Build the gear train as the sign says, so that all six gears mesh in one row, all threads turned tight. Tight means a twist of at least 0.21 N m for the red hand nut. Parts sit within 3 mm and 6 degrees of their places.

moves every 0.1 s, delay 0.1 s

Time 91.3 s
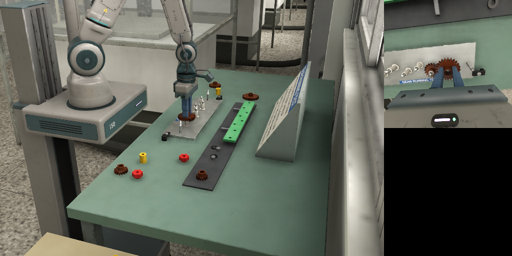C525 R491642581500600500467500406021e459502580

R500505500
R500504500
R500505500
R500505500
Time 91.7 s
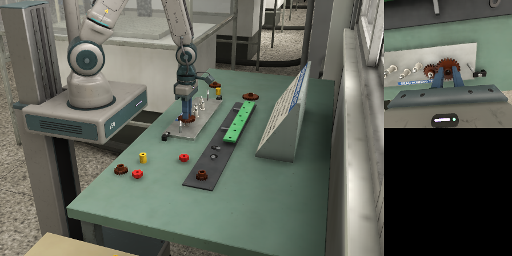C525 R491644581500600500467500406021e460503580

R500505500
R500505500
R500505499
R500505499
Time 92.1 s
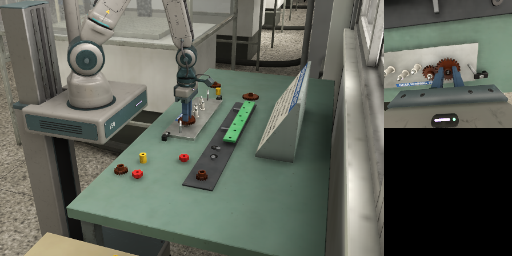C525 R491646581500600500467500406021e463504580

R500505500
R500505500
R500503500
hold
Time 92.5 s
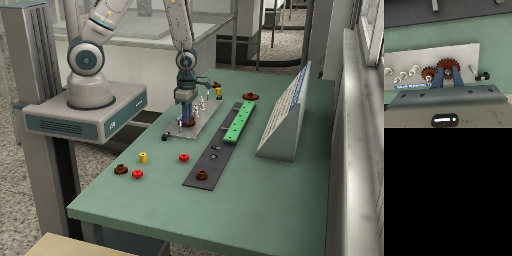C525 R491648580500600500467500406021e465506580

hold
R500500500500500500510
R500499500
R500498500
